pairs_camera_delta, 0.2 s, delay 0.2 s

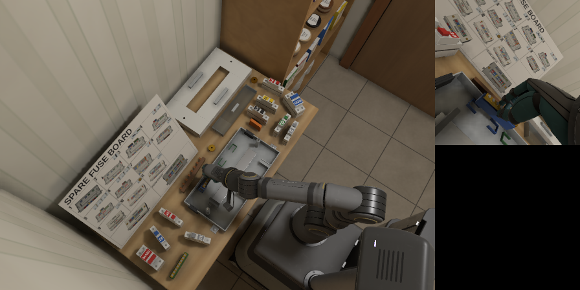R -25 102 1265, -13 21 97, -80 -60 3, 4, tips 12 29 105, 20 45 106, 5 46 105. Base. Camera 1290, 3 -37 -93

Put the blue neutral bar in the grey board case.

position x=+0 y=+4 z=+11 rotation rx=+0.0 ry=-0.1 rz=+0.0 grip=-4 thumb thumb_x=+1 thumb_y=+10 thumb_z=-3 index index_x=-1 index_y=-5 index_z=-2 middle middle_x=+0 middle_y=-5 middle_z=-2 | base forward=+0 left=+0 turn_left=+0.0
